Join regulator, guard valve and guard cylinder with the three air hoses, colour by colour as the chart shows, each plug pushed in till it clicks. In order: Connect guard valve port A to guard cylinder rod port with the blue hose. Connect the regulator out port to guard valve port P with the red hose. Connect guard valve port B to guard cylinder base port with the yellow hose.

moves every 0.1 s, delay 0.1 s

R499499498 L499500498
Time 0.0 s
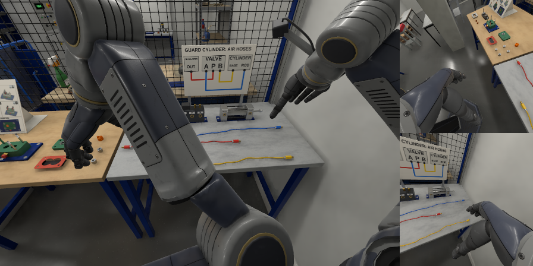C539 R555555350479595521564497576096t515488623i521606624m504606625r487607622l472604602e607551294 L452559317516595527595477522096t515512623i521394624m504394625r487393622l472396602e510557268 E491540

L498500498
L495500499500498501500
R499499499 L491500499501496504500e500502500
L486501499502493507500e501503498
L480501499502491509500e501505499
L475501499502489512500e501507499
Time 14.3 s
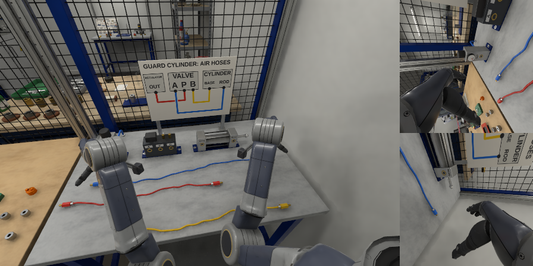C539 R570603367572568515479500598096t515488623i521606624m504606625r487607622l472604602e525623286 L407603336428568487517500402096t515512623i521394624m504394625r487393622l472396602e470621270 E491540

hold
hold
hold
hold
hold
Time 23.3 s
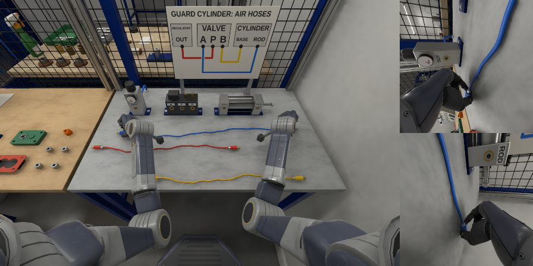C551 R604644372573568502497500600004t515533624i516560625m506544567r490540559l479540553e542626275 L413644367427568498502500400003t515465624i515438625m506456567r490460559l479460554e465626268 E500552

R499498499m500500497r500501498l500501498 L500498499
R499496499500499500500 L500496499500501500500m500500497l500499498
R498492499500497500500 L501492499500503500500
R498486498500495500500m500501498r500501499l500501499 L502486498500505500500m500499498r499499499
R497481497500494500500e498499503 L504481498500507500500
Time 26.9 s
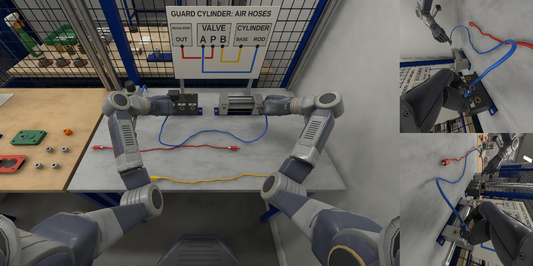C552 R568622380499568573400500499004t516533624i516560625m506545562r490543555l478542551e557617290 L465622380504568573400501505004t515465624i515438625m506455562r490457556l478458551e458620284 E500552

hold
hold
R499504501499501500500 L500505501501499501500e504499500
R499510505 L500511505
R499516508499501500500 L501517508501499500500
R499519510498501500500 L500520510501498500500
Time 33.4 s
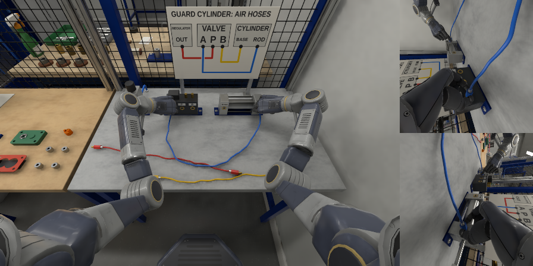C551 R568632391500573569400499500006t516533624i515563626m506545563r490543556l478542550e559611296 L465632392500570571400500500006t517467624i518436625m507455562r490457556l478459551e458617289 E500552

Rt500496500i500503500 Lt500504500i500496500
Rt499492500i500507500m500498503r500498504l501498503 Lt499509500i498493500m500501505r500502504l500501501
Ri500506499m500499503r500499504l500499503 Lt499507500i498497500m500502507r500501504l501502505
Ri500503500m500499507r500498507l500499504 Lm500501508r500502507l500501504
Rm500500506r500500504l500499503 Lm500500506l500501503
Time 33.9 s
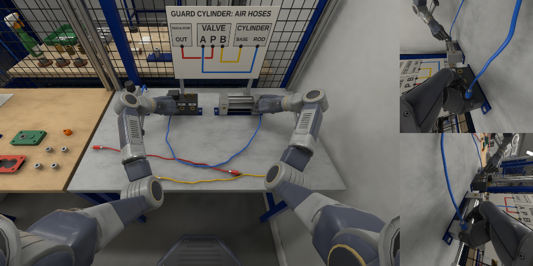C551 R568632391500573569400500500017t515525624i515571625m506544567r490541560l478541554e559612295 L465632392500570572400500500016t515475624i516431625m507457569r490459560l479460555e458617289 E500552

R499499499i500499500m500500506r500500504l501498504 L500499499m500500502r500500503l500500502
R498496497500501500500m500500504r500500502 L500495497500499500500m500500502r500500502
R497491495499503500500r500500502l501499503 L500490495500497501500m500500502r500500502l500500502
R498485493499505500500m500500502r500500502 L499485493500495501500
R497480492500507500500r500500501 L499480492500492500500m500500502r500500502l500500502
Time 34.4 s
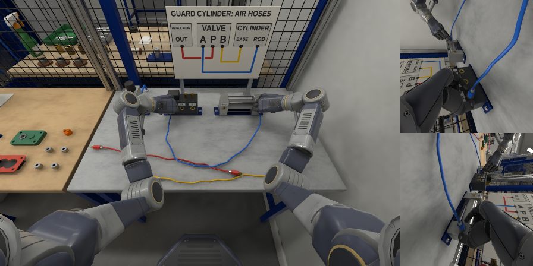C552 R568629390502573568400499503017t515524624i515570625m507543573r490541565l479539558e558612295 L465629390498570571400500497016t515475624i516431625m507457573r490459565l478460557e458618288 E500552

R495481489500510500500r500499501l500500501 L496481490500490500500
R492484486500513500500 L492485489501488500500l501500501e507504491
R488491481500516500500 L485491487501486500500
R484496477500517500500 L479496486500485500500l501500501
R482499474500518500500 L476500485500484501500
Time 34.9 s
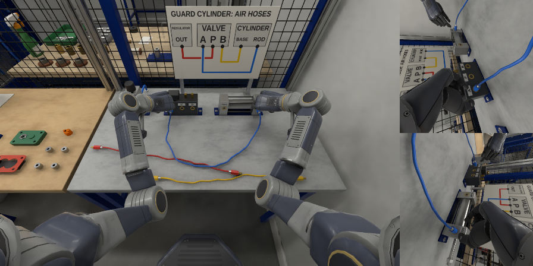C551 R563622381520573565405499530017t515524624i515570625m507543574r490540566l479539559e550621285 L458622384480570569404500473016t515475624i516431625m507457574r490459566l479461559e461621281 E500552

R482500474500518500500 L476501485501484501500
R482501474500518499500 L477501485501484500500
R482501475500519499500 L476500485500484500500
R483501475500519500500 L476501485500484501500
R483500475500518500500 L476501485500484501500
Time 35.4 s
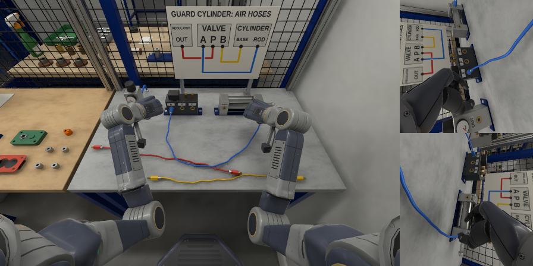C551 R555623367542573554421500561017t515524624i515570625m507543574r490540566l479539559e544629266 L444623376460569560416499445016t515475624i516431625m507457574r490459566l479461560e460626272 E500552

R482500475500518500500 L476500485500484501500
R482501475500519500500 L476500485500484500500
R483501475500519500500 L476501485501484500500e502504489
R484501475500519500500 L476501486501484501500
R484501475500519500500 L476501486500484501500
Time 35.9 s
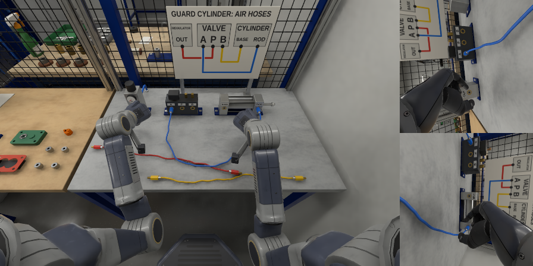C551 R546623353558573537446500584017t515524624i515570625m507543574r490540566l479539559e544631255 L430623368443568546437500423016t515475624i516431625m507457574r490459566l479461560e459628266 E500552

R483500475500519500500 L475501486500483501500
R483501475500519500500 L475502485500483501500
R484502475500519499500 L475502485500484500500
R484504474499519499500 L474504485501484500500
R483507473499519500500 L473507484501484501500
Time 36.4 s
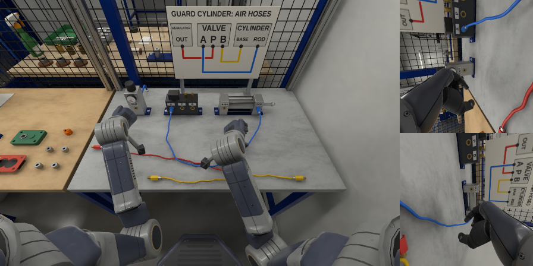C551 R537624339567572515479500598017t515524624i515570625m507543574r490540566l479539559e542631254 L416625360432568527464500407016t515475624i516431625m507457574r490459566l479461560e458629262 E500552

R482509472500519500500e489498501 L473509484500484501500
R482510472500519500500 L472510484500484501500
R482510473499518500500 L472510484500484501500
R484510475499517500500 L475509485500485500500
R489507481499513500500 L481507488500489500500
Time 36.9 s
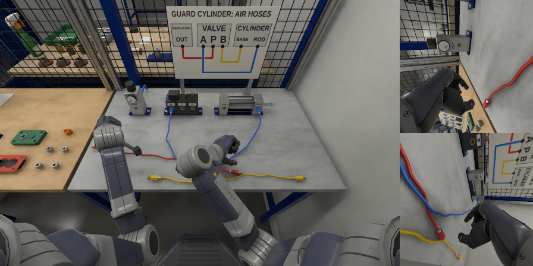C551 R528630324568572492513500599017t515524624i515570625m507543574r490540566l479539559e537630255 L401630351426567506492500400016t515475624i516431625m507457574r490459566l479461560e457630259 E500552

R493504488499508500500 L488504492500493501500
R497502494 L495501496
R500501497500501500500 L500500498500499500500
L501499499
hold
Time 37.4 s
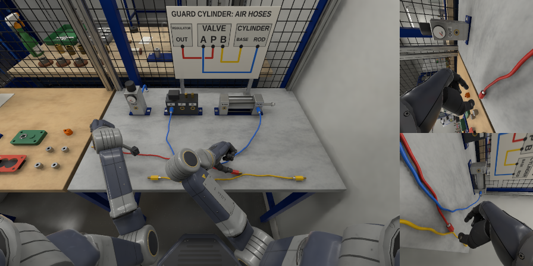C551 R525631321568572486520500598017t515524624i515570625m507543574r490540566l479539559e535630256 L397632349426567501499500400016t515475624i516431625m507457574r490459566l479461560e457630259 E500552

hold
hold
hold
R501500500
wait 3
R502503499 L499503499
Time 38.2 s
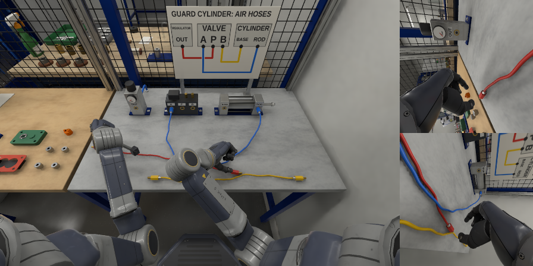C551 R526631321568572486520500598017t515524624i515570625m507543574r490540566l479539559e535630256 L397631349426567501499500400016t515475624i516431625m507457574r490459566l479461560e457630259 E500552

R505507498500499501500 L496506499500501500500
R508512498 L493511499500502501500
R510515499500498500500 L492515499501503501500
R510517498500498500500 L491516498501503500500
R508516498 L493515498
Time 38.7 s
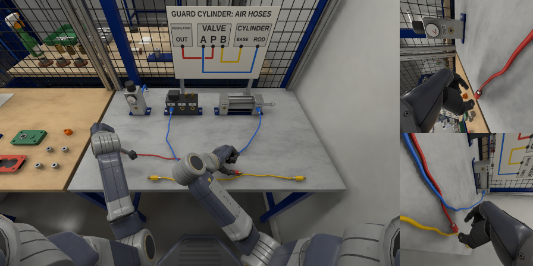C551 R529638320568573487517501598017t515524624i515570625m507543574r490540566l479539559e541632252 L393638349426567504495500400016t515475624i516431625m507457574r490459566l479461560e454631255 E500552

R505514499 L496513499500501500500
R502512499 L498511499
R501508499 L500507499
R501504499 L500504499
R501502499
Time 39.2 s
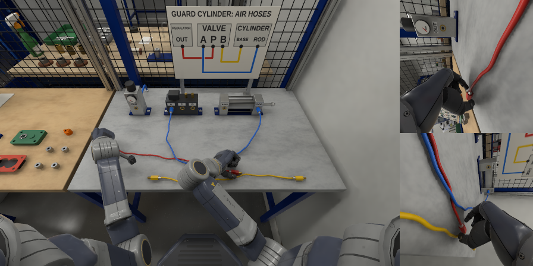C551 R531643320568573488517500598017t515524624i515570625m507543574r490540566l479539559e543632250 L392643349426567504494500400016t515475624i516431625m507457574r490459566l479461560e453632253 E500552

hold
hold
Rt501504500i500496500 Lt500496500i500504500
Lt500495500i500505500
Rt501505500i500496500 Li500505500
Rt502505500i500495500 Lt500496500i500505500
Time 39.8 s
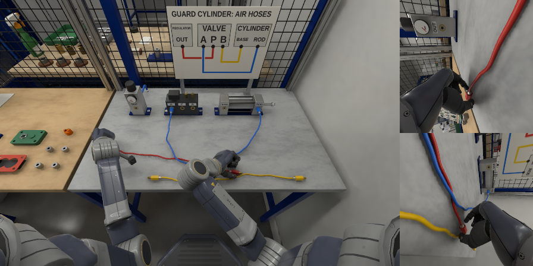C551 R531644320567573488517501598014t513526624i515567625m507543574r490540566l479539559e544632250 L392644350426567504494500400011t515472624i516435626m507457574r490459566l479461560e453632253 E500552

Rt502505500 Lt500496500i500505500
Rt502505500i500495500 Li500505500
Rt502506500i500495500 Lt499500500i500502500
Rt502506500i500495500 Lt500494498i501507498m500500499r500500499l500500499
Rt502507500i501495500 Lt501487496i502513495m500500497r500500497l500500497
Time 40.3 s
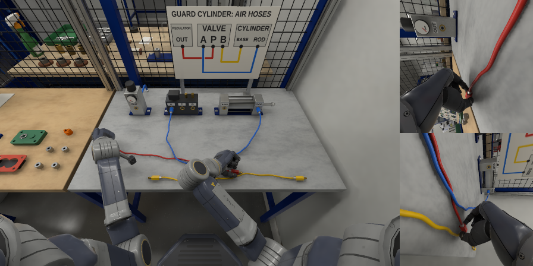C551 R531644320567573488517501598007t513529625i515560626m507543574r490540566l479539559e544632250 L392644350426567504494500400007t515470625i515439626m507457574r490459566l479461560e453632253 E500552

Rt502507498i501494498 Lt502483494i503517493
Rt503515496i502487496m500500497r500500498l500501498 Lm500500497r500500497l501500497
Rt504521493i503480493r500500497l501500497 Lt502483494i503516494m500500497r500500497l501500498
Rt504522493i503480493m500500497l501501497 Lm500500497l500500498
Rm500500497r500500497l501501497 Lm500500497r500500497l500500498
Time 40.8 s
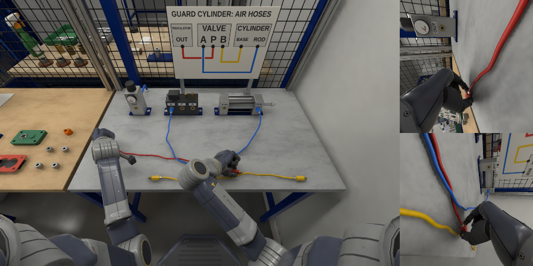C551 R531644320567573488517501598005t513531625i516558626m507544572r490540564l478539558e544632250 L392644350426567504494500400004t515468624i516441625m507457570r490460562l479460556e453632253 E500552

Rm500500497r500500497
Rm500500497l500500498 Lm500500497r500500497l500499498
Rm500500497r500500497l500500498
Lt502484495m500500497r499499497l500499498
Rm500500497r500501497l500501498
R501500499500499500500
R501497497m500500497r500501498l500501498 L501497498500501500500m500499498r500499499l500499499
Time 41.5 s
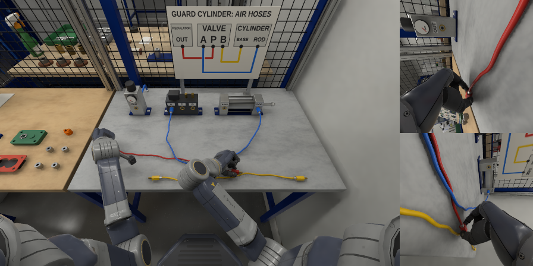C551 R531644321568573488517500599005t512531625i516558626m507544566r490541558l478541552e544632250 L392644349426567504494500400004t515468624i516441625m507456564r490459557l478459552e453632253 E500552

R500494495500499500500 L502493496
R499488492501497500500 L503487491500503501500
R498482488501495500500m500501499r500501499l500501500 L503482485500505501500
R498478483500493500500 L502478478499506501500
R499477481500492500500 L502476474498507501500
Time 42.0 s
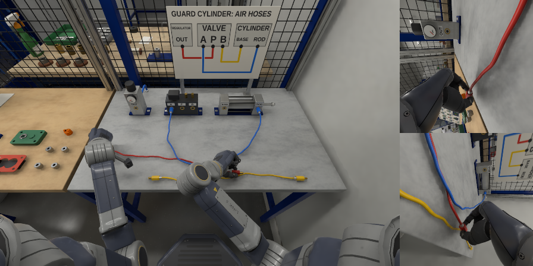C551 R530636316568573494509500600005t513532625i516558626m507545563r490542556l478542551e546632248 L393636343425566509487499401005t516468624i516441625m507455563r490458556l478458551e451632248 E500552

R498475483500490500500 L503475476498509502500
R497473488500488500500 L504474482498511502500
R495474501500486499500 L505474494497512502500
R492477516500485499500 L506476507497514502500
R490483531500484500500 L508482518497515502500e515497537
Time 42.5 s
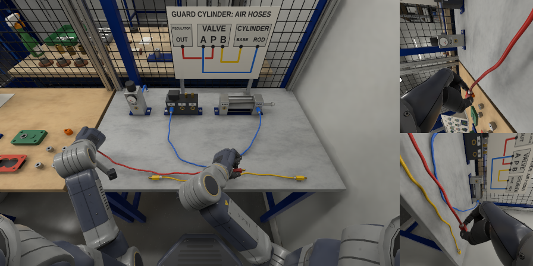C551 R527623315568573510485500599005t513532625i516558626m507545563r490542556l478542551e545632249 L395623339426564523466494406005t516468624i516441625m507455563r490458556l478458551e451632250 E500552

R489489541500483500500 L508489524497515503500e513494536
R488493546500483500500 L508494526497515503500e509493534
R487495548500483500500 L508495526498515503500e506492532
R487496549501483500500 L508495527498515502500e503491532
R488496550501483501500 L508495528497515502500
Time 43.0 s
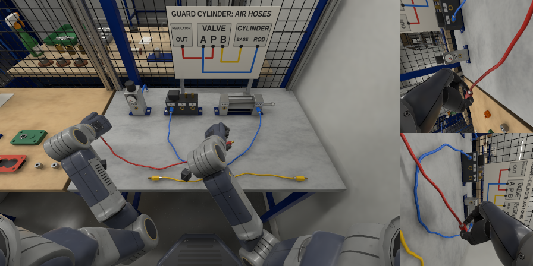C551 R520619341562572530456501590005t513532625i516558626m507545563r490542556l478542551e537630258 L400619353432561540442487420005t516468624i516441625m507455563r490458556l478458551e456628268 E500552

R488496550501483501500 L507495528498515503500
R488496549501483501500 L508495527498515503500
R485497543501483501500 L509496524497515503500
R483498535500483501500 L512497520497516503500
R479501524500482501500e494493513 L514500515498516502500
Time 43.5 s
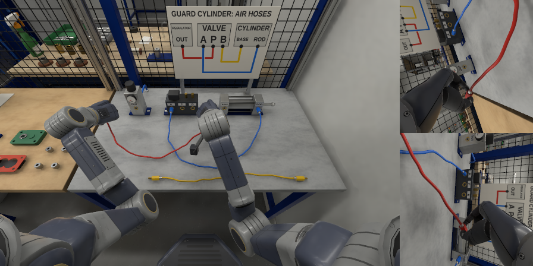C551 R512617366550572548430501572005t513532625i516558626m507545563r490542556l478542551e532625270 L405617368442560555422479441005t516468624i516441625m507455563r490458556l478458551e454623281 E500552

R475503515501481501500 L516502511498516502500
R472504509501481500500 L519503509497516503500
R473504508500482500500 L519504508497516503500
R472504508500482501500 L519504508497517503500
R472503508500481501500 L518503508497517503500t503483495r500499499e499494511
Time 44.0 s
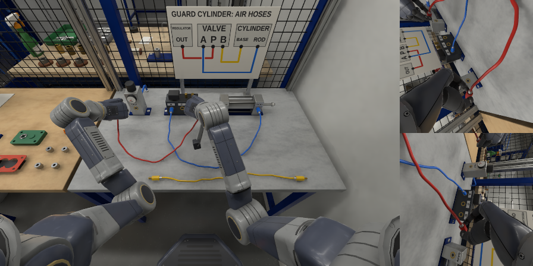C551 R496619373531572562410501544005t513532625i516558626m507545563r490542556l478542551e530623275 L415620374458561567409472468005t516468624i516441625m507455563r490458556l478458551e451620286 E500552

R473504508500481501500 L518504508497516502500
R473503508501482501500 L519504508497516502500
R474503507501483500500 L518503508497516503500
R476503506500484500500 L516502507498515503500
R483502505500488501500 L512502505498511502500
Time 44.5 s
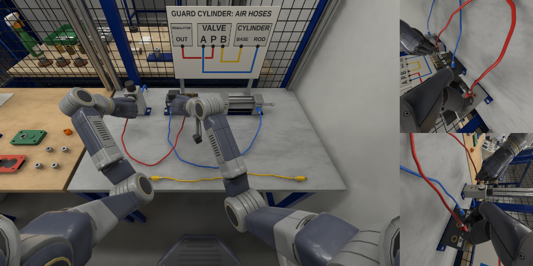C551 R482621378511572569401501515005t513532625i516558626m507545563r490542556l478542551e530620280 L424622379474563573406467495004t517468624i516441625m507455563r490457556l478458551e450617290 E500552

R490501503500492501500 L508501503499507501500
R495500500
R499499499 L502499499
hold
hold
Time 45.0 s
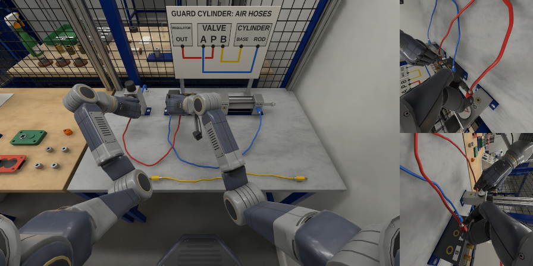C551 R477621379503572569400500505005t513532625i516558626m507545563r490542556l478542551e529618283 L427622381480563575406466504004t517468624i516441625m507455563r490457556l478458551e449616292 E500552

hold
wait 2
R501504502499500500500 L499504502499500500500
R501510505 L497509505498499500500
R501516510498500500500 L495514509498498500500
R501519512497500500500 L494517511498498500500
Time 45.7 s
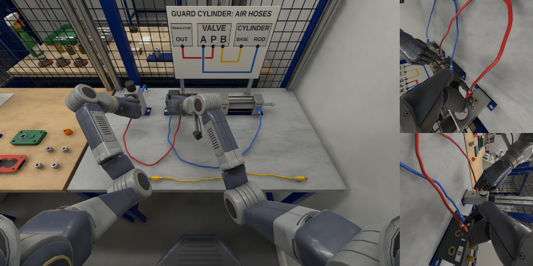C551 R477626382503574568400500505005t513532625i516558626m507545563r490542556l478542551e529617284 L426626383479565573406466503004t517468624i516441625m507455563r490457556l478458551e449615293 E500552

R501517511497501500500 L495516510498498501500
R501512507 L497511506
R501505503 L499505502499500500500
R501501499
hold
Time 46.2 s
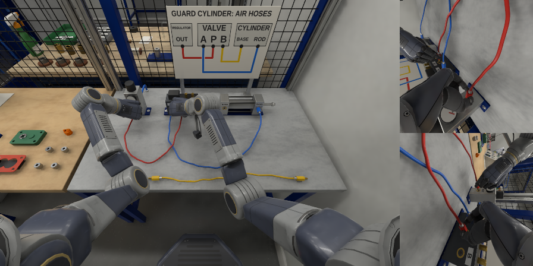C552 R478632386504575566400500506005t513532625i516558626m507545563r490542556l478542551e529616286 L424632386478567571406466503004t517468624i516441625m507455563r490457556l478458551e447614294 E500552

hold
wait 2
R500499501 L501499501
R500499503 L501499503
R501498505 L500499505
R501499506 L500499505
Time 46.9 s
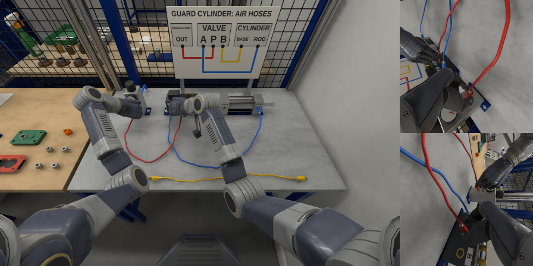C551 R477632387504575566400500506005t513532625i516558626m507545563r490542556l478542551e529615287 L424632388478567571406466503004t517468624i516441625m507455563r490457556l478458551e447613295 E500552

R501499505 L501499504
R501499503 L501498504
R502499502
L500499502501499500500
Lt500484494
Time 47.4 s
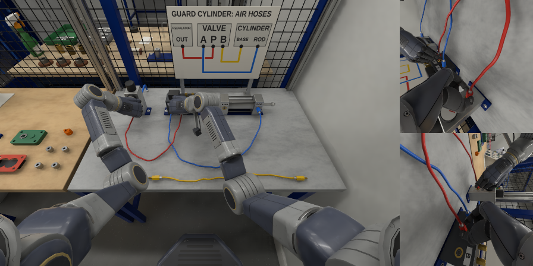C551 R477632389504575565400500506005t513532625i516558626m507545563r490542556l478542551e529614289 L424632390478567571406466503004t518468624i516441625m507455563r490457556l478458551e447612297 E500552

hold
hold
hold
R502499503t503524491i504478490r499501500 L501498502t500480493i502519492r500499500
R503500505t504533487i506470485 L501498504t501472488i504527487
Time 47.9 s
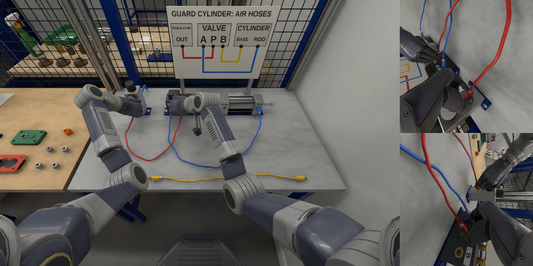C551 R477632389504576565400500505005t514532625i516558626m507545563r490542556l478542551e529614289 L424632390477567571406466502004t517467624i516441625m507455563r490457556l478458551e447612297 E500552

R504500507t505534486i506469484 L500498507t502471488i506528487
R503500507 L499498508
R503499509 L499499510
R504500511 L498499512
R504500512 L498498512e500492508
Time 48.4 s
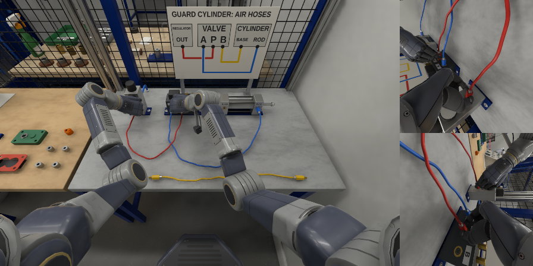C551 R478632392504576565400500505004t514532625i516557626m507545563r489543556l478542551e528612293 L424632393478568570406466503003t518467624i516441625m507455563r490457556l478458551e446610300 E500552

R505500512 L498498511
hold
hold
R504501504 L499499505i506529486
R503501500 L500499501
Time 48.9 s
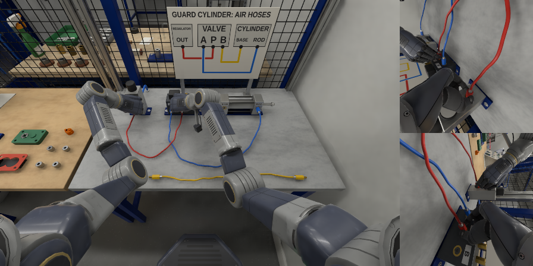C551 R478632393504576565400500505004t514533625i516558626m507545563r489543556l478542551e529612293 L424632394478568570406466503003t518466624i516440625m507455563r490457556l478458551e446610301 E500552

R503500500 L500499501
hold
R503500501
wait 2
R503500499 L501499500
R503500498e497500498 L501499498
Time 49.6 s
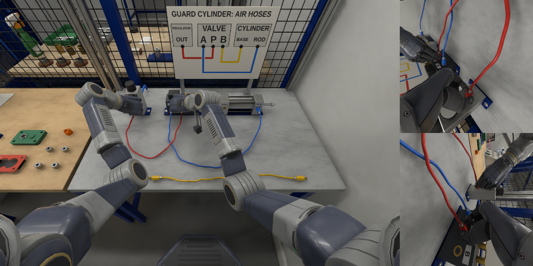C551 R478632391504576565400500505004t513533625i516558626m507545563r489543556l478542551e529613291 L424632392478567571406466503003t518467624i516440625m507455563r490457556l478458551e447611298 E500552

R503500500 L500499500
R503500502t504526490i505475489 L500499502t501478492i504522491
Rt501509498i501491498 Lt500492498i501508498
Rt500499500i500501500 L501499502t500501500i500499500
Rt500498500i500502500 Lt500502500i500498500
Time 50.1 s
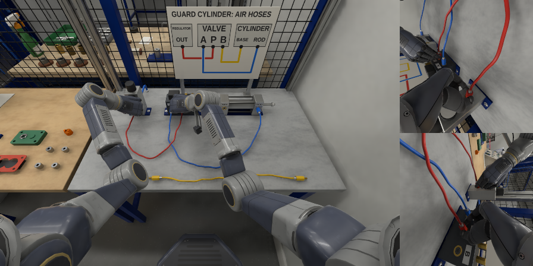C551 R478632391504575566400500505005t513532625i515559627m507545563r489543556l478542551e528612291 L424632392478567571406466502005t518467624i515440625m507455563r490457556l478458551e447611298 E500552

Rt500497499i500503499 Lt500503500i500497500
Rt500496499i500503499 Lt500504500i500497500
Rt501492500i499510499m500498503r500499502l501498503 Lt499507500i500493500m500499504r500502504l500502504
Rt501494500i499510499m500497505r500498506l500499503 L501498498t498505500m500501504l500501503
Rt502497500i500506499m500499507r500499505l501498505 Lm499501509r500502507l501502506
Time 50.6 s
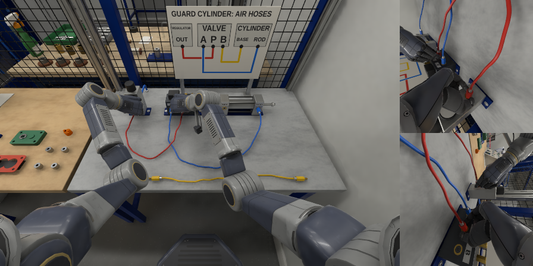C552 R478632392504575566400500506015t513526624i515567625m507544565r490542558l478541553e528612290 L424632392477567571406466502014t517474624i516433626m507455565r490458558l478459553e447611298 E500552

Ri500501500m499500506l500499502 Lm499501508r500500504l500500503
R500499499i500498500m499501506r500500502l500500502 Lt499501500r500500504l500500503
R499495497499501500500r500500502l500500502 L501495497500499500500l500500502
R498490494499503500500 L501490495500497499500m500500501r500500502
R499483492500506500500i500499500r500500502 L502484493501494499500
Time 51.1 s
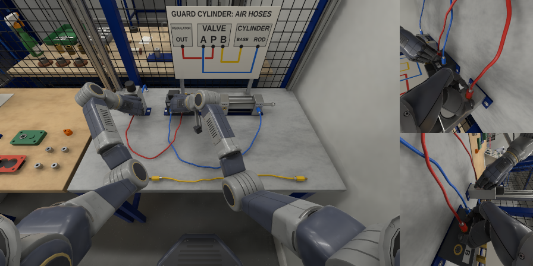C552 R478631391505576565400500507018t515524624i515570625m506543573r490541563l478540557e527612290 L424631392477567571406466501017t515476624i516430626m506457573r490459564l478460558e447611297 E500552

R501479491501508500500l501500501 L502480491501492499500m500500501r500501501l501500501
R509480487501511500500l501500501 L506481486502489498500r500501501
R519486481500513500500r500499501 L510485482502486498500l500501501
R530492475500515500500l500499501 L514492476502484497500
R540497471500517499500r500499501 L518497471503482497500
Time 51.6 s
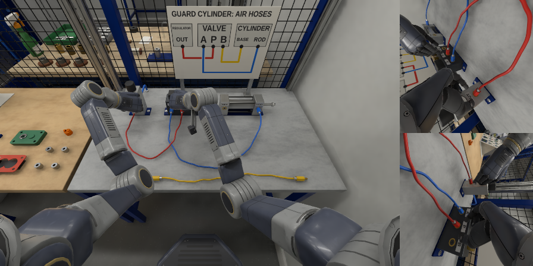C552 R483622384517576563403500526018t515524624i515570625m506543574r490541565l479540559e528618283 L426622385465566567407470481017t515476624i516430626m506457574r490460566l479461559e454616291 E500552

R544500469500518499500 L520500468503482497500e520521464
R545501468500518499500 L520501468503482497500
R546501468500518499500 L519501469503481497500
R546501468500518499500 L518501469503481497500
R545501468500519499500 L519501469503481497500
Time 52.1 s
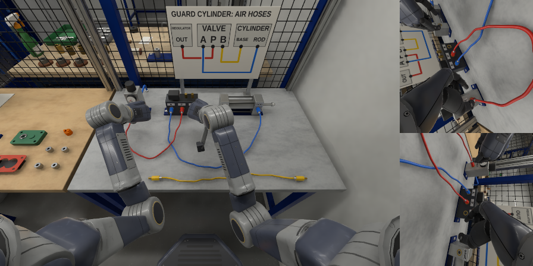C551 R508622367537575555417501556018t515524624i515570625m506543574r490540566l478539559e536627267 L435623368448565555417478448017t515476624i516430626m506457574r490460566l478461560e460627269 E500552

R545502469500519499500 L519501469503481496500
R545502469500518499500 L519501469503481496500
R545501469500518499500 L518501469503481497500
R545501469500518499500 L518500470503481497500
R546502469500518499500 L518501469503481496500
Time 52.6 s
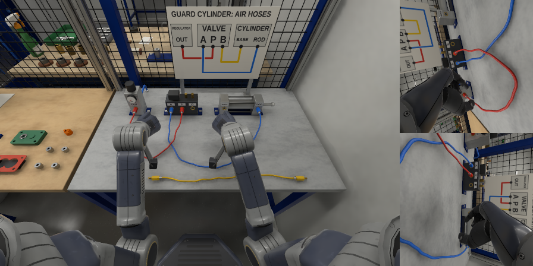C551 R530623351552575541438500578018t515524624i515570625m506543574r490540566l478539559e542631256 L444623352436566540437485424017t515476624i516430626m506457574r490460566l478461560e456631254 E500552

R546502469500518499500 L518502469503481496500
R545503469500518499500 L518502469503481497500
R545506469499518499500 L518505469503481497500
R545508469499517499500 L517507470503482496500
R545509469500516499500 L517509470502483497500
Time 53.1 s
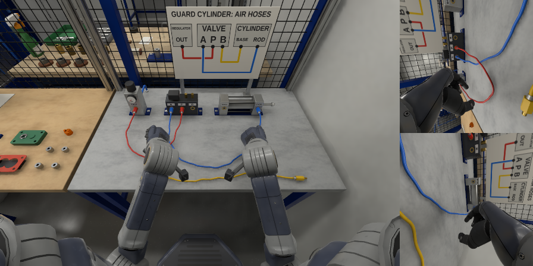C551 R557625332564574520470501595018t515524624i515570625m506543574r490540566l478539559e552632238 L454625333430569519469495405017t515476624i516430626m506457574r490460566l478461560e449632246 E500552

R545510470500516499500 L517510470502484497500
R544509471500515499500 L517511470502484497500
R540509472500514499500e512493472 L515510472501485497500
R530507479500511500500 L511507479501488498500
R518504487500507500500 L507505487501492499500
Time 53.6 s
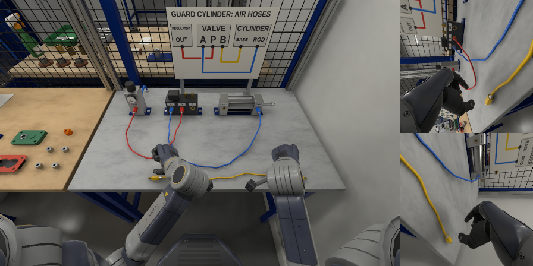C551 R580630316568573501498501600018t515524624i515570625m506543574r490540566l478539559e559629223 L462630317431572502497500400017t515476624i516430626m506457574r490460566l478461560e448632246 E500552

R509501493 L503502494
hold
hold
L500500499
R499500499
hold
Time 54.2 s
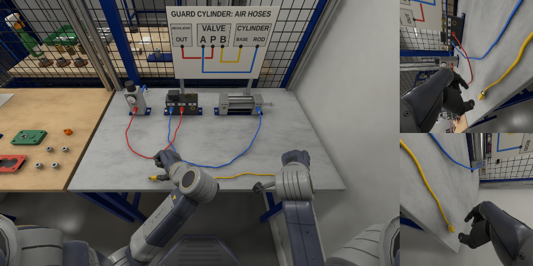C551 R584631313568573498502501600018t515524624i515570625m506543574r490540566l478539559e559628221 L464631315431573499502501400017t515476624i516430626m506457574r490460566l478461560e449632246 E500552

L499500499
L499501499
hold
hold
L500499499500500499500
hold
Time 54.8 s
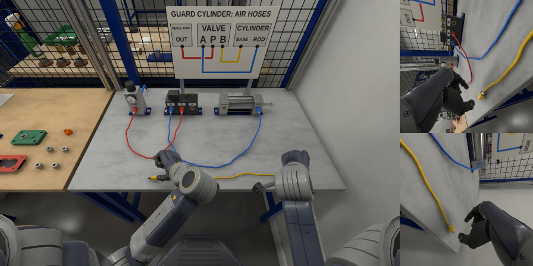C551 R584631313568573498502501600018t515524624i515570625m506543574r490540566l478539559e559628221 L464632315431573499502501400017t515476624i516430626m506457574r490460566l478461560e449632246 E500552

R501501499 L499501498
R503504499 L497504498
R506508499 L494508498
R509513498501501499500 L491513498499500500500
R510516498 L490515498
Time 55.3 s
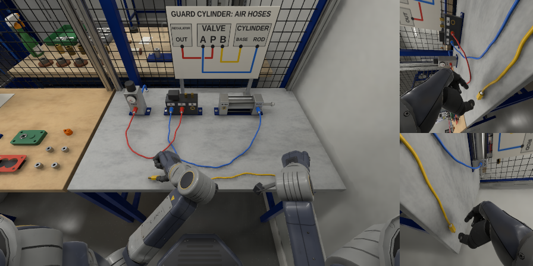C551 R586634313568573498502501600018t515524624i515570625m506543574r490540566l478539559e559627218 L462634315432573499502500400017t515476624i516430626m506457574r490460566l478461560e445633244 E500552

R509517498 L490516498
R507515499 L493515499500501500500
R504513499 L496513499
R501509499 L498509499
R500506499 L499506499
